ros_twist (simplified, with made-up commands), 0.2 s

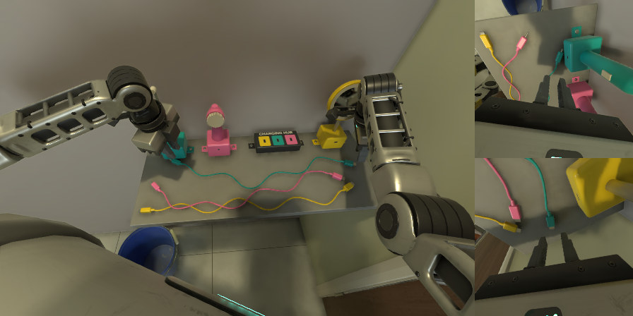R 581 -178 58, 4 -28 -96, 99 11 1, 28. L 373 307 100, 18 -2 -98, 98 7 17, 17. Base. Camera 110 26 513, 57 21 -79, 35 -94 0

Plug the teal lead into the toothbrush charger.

right_twist: {linear: {x: 0.000, y: 0.001, z: -0.005}, angular: {x: 0.02, y: 0.03, z: -0.04}}
right_gripper: {position: 0.028}
left_twist: {linear: {x: 0.029, y: -0.012, z: -0.083}, angular: {x: 0.54, y: 0.32, z: -0.28}}
left_gripper: {position: 0.017}
cmd_vel: {linear: {x: 0.000, y: 0.000}, angular: {z: 0.00}}
